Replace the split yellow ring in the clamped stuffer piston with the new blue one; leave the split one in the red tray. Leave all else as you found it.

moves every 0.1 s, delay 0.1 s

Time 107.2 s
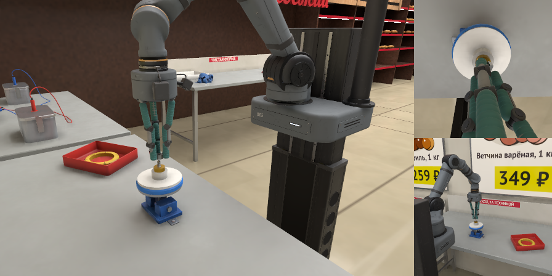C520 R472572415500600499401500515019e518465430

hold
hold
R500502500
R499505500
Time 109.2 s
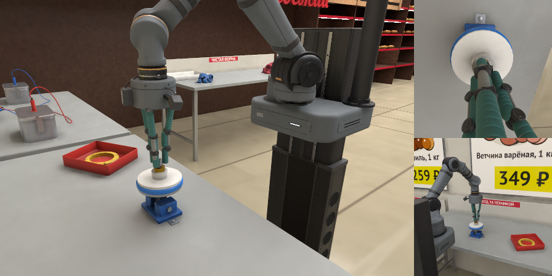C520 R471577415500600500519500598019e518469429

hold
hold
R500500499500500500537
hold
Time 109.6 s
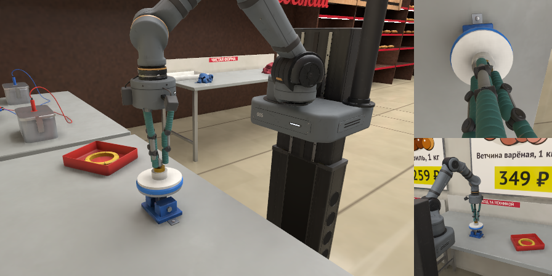C520 R471577415500600500525500597019e518469428

hold
hold
hold
hold
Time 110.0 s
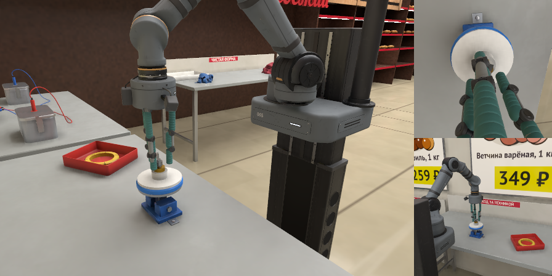C520 R471577415500600500525500597044e518469428

hold
hold
R499499504
R497499512
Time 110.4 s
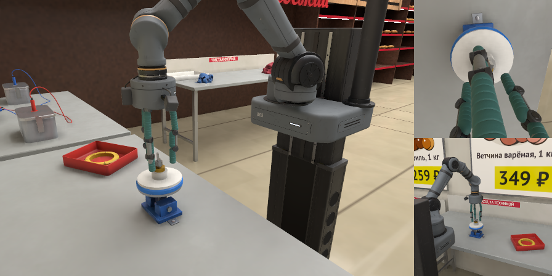C520 R471576415500600500525500597056e518469428

R493499520
R490500525
R496500526
R508500525
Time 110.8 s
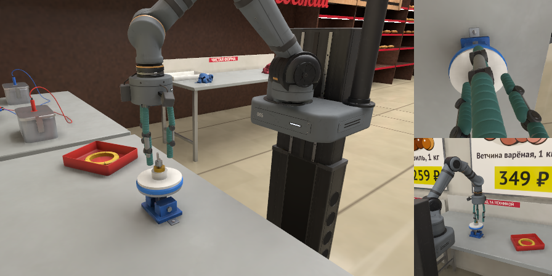C520 R468576424500600500525500597056e516469432

R520500516
R528500502
R526500488e522497493
R516500476
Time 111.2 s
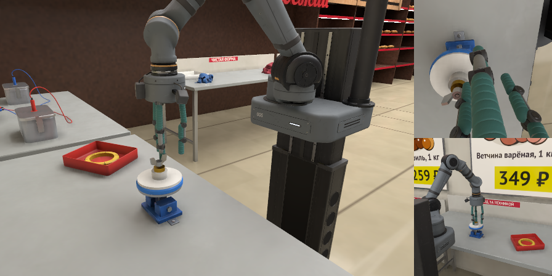C520 R477576428500600500525500597056e522465436

R500500472500499500500
R484501475
R474501487
R471501503
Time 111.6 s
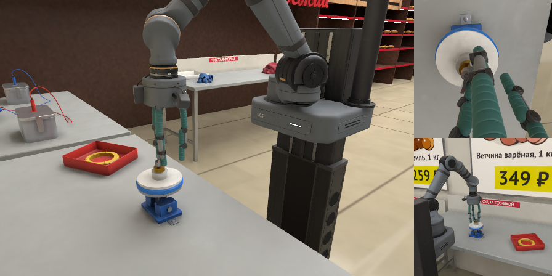C520 R476576418500600500524500597055e523467430

R475500519
R489500529
R505500528
R520500520
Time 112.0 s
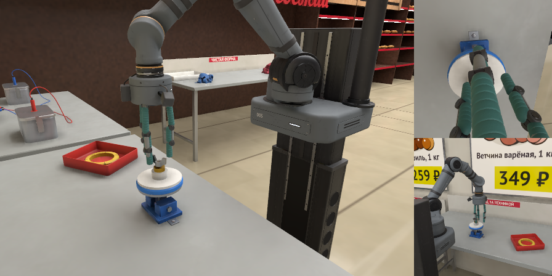C520 R468577426500600500524500597057e516469433

R528500506
R528500490
R518500478
R503500472
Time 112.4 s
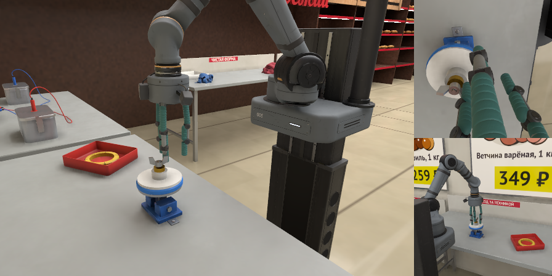C520 R479577426499600499525501597056e524466435

R488500475
R475501485
R471501500
R472500517
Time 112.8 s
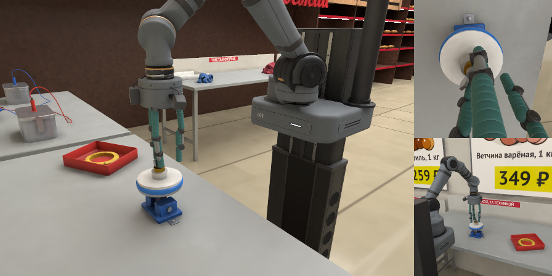C520 R473577418500600500524500597055e521468430

R485500527
R502500530
R518500522
R529500508
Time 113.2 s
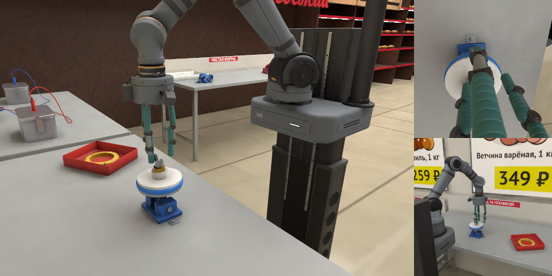C520 R470577428500600499524501597057e516468435

R528500493
R520500479
R505500473501500499500
R490501473
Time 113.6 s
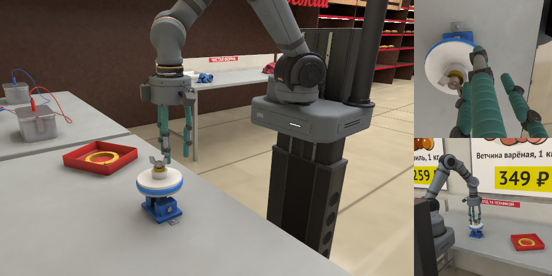C520 R480577424499600500525500597056e524465434

R477501483
R471500498
R472500514
R482501527
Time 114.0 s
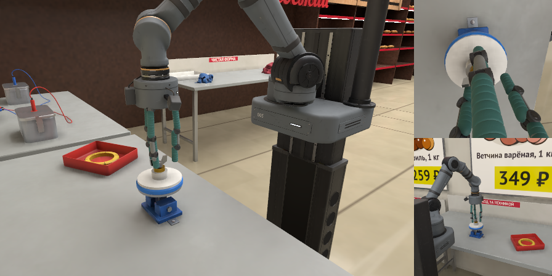C520 R471577419501600501524499597056e518469430

R498500530e503498514
R516499524
R527499511
R529500496
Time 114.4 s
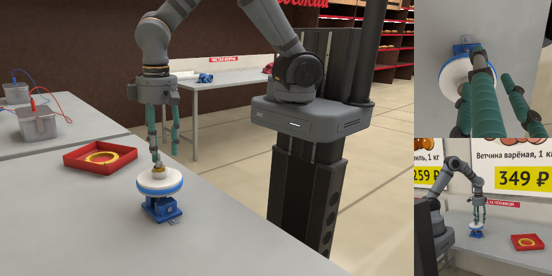C520 R473577429500600500525500597057e518468435

R521501481
R508501472
R493501474
R479500484
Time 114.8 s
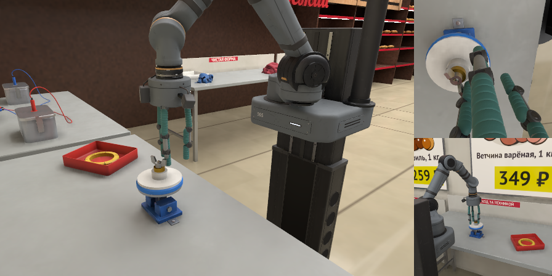C520 R479577421500600500525500597055e524466432

R477500491500500500476
R484500491
R494500490
R498500492
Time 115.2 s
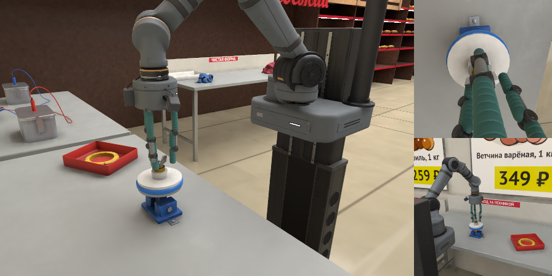C520 R472577416500600501525499597044e519469429

R499500496
hold
hold
R500500500499500500476
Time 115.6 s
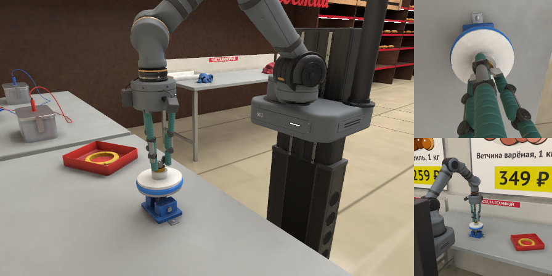C520 R472577415500600501525499597033e518470428

hold
hold
hold
hold
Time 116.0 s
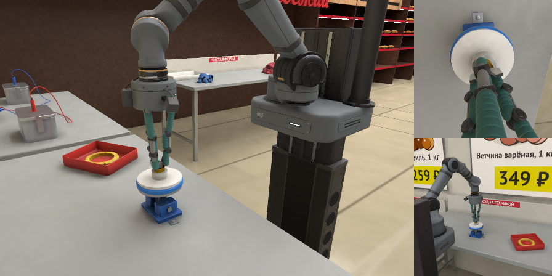C520 R472577414500600500525500597020e518470428

hold
hold
hold
hold
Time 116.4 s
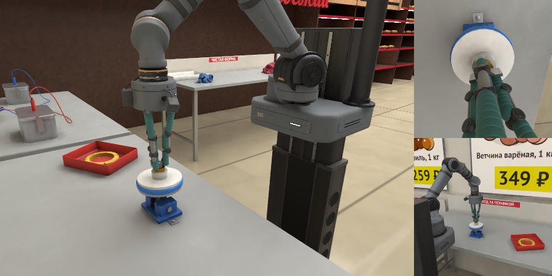C520 R472577415500600500525500597019e518470428

hold
R500500500500522500500
R500500500500544500500
R500499501500550500500
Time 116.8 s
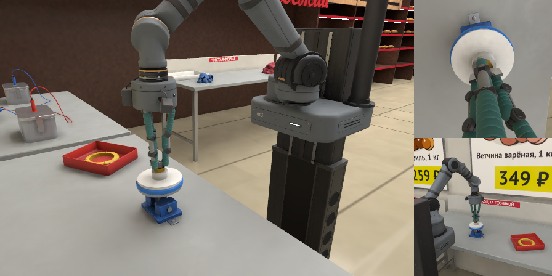C520 R471577415500600500546500589018e519470428

R500499500500547500500
R500499500500540500500
R500499500500531500500
R500499500500517500500
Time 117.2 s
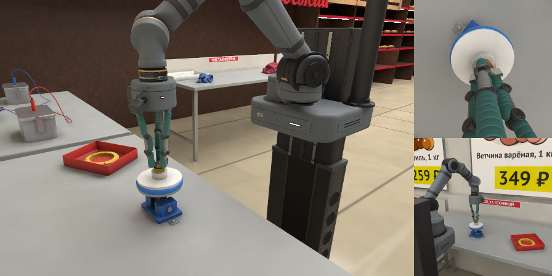C520 R471577415500600500590500543018e519471428

hold
R500499500500502500500
hold
R500499500500502500521
hold
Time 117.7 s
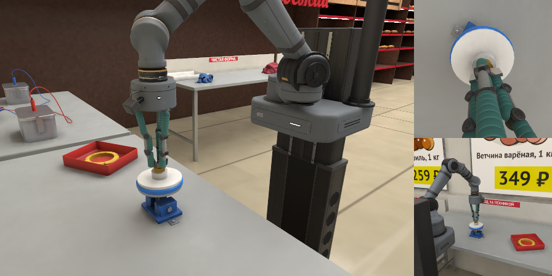C520 R471577415500600500594500535018e519471428

hold
hold
hold
hold
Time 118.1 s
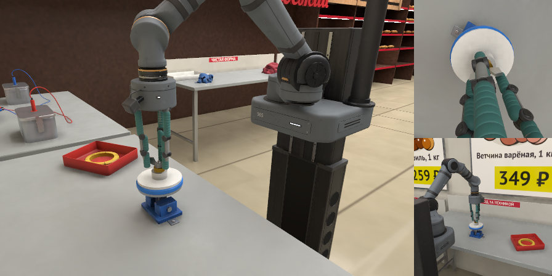C520 R471577415500600500594500534040e519471428

R500499500500500500540
R500494500500500500540
R500487500499500500540
R500481500497500503540
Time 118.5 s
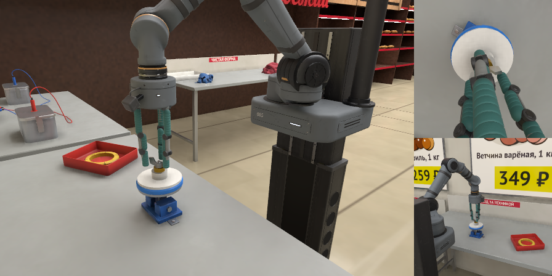C520 R471575415500600500594500534048e520471428

R499477499495499507540
R498474498493499510540
R496472497492500512540
R492471495491500513540
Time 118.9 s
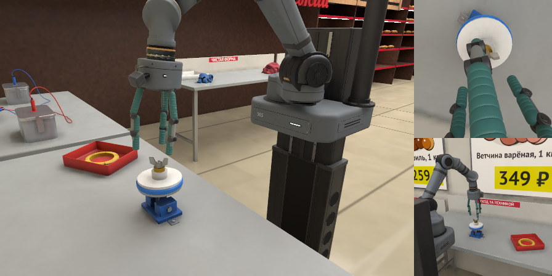C520 R470565414488599491593515534083e528465432

R488472492491500513540
R485474490491500513532
R485476489492499513500
R487481491493499511500
